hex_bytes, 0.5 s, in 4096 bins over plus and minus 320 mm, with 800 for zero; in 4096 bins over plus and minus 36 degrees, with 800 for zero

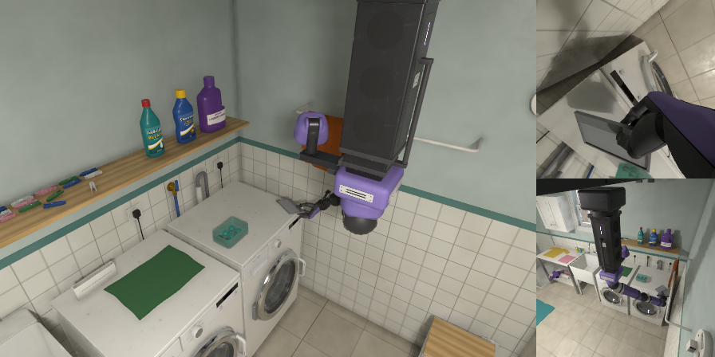R 176 1110 1527, -95 0 32, 0 100 0, 3, tips 16 40 121, 21 60 122, 4 57 123, -12 55 118, -27 57 107. Base. Camera 2027, 0 51 86, 100 0 0

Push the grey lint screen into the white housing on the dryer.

8017277FE800800800FFF7F67FC8068008008008008008008008008008017F9801800800800
